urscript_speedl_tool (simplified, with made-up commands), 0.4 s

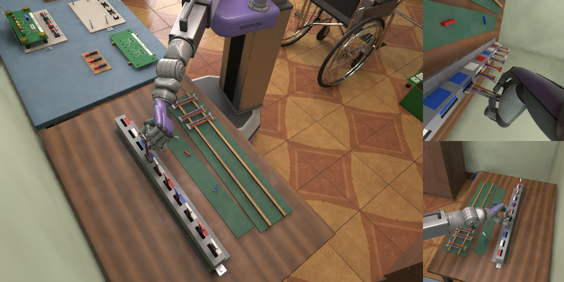R -140 676 454, -69 48 -54, 62 1 -78, 0, tips 18 33 104, 19 61 104, 6 34 82, -8 30 74, -18 31 66. Base. Camera 1593, 6 81 58, 100 -7 0

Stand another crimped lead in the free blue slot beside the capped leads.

speedl(in_tool([0.014, 0.001, 0.006, 0.00, 0.00, 0.00]), a=5)
rq_move(254)
set_thumb([0.000, 0.000, 0.000])
set_index([0.000, 0.000, 0.000])
set_middle([0.000, 0.000, 0.000])
set_ring([0.000, 0.000, 0.000])
set_little([0.000, 0.000, 0.000])
set_base([0.000, 0.000, 0.000])
